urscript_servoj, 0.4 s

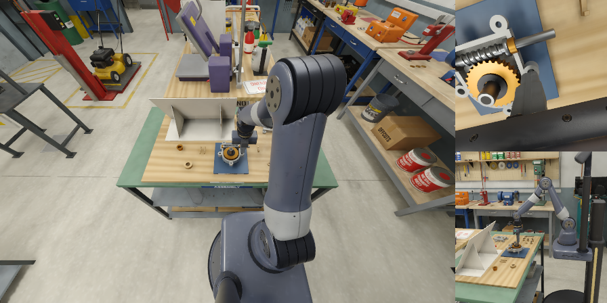R joints -11 34 98 0 48 11, 461 79 102, 0 0 -100, 0 -100 0, 0. Torso joints 539. Base. Head 0 54. Camera 10 153 715, 58 0 -81, 0 -100 0
servoj([-0.1931, 0.6006, 1.7020, 0.0015, 0.8408, 0.1945])
rq_move(255)
set_torso([0.539])
set_base([0.000, 0.000, 0.0000])
set_head([0.0016, 0.9478])

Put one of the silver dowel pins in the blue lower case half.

servoj([-0.1290, 0.5080, 1.7576, 0.0005, 0.8841, 0.1308])
rq_move(195)
set_base([0.000, 0.000, 0.0001])
